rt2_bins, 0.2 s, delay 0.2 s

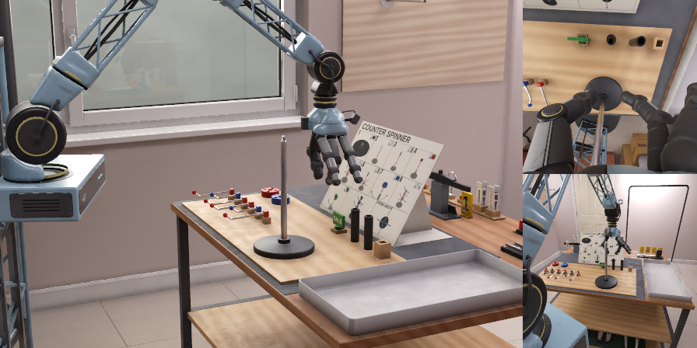R 749 169 206, -1 0 -100, 38 -93 0, 38, tips 0 -32 176, 30 125 157, 0 29 178, -30 124 157. Base. Camera 564 -1870 702, 1 97 -24, 100 -1 -1

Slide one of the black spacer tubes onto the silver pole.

0 153 138 107 129 128 166 191 128 128 128 128 128 128 128 128 128 128 128 128 128 128 128
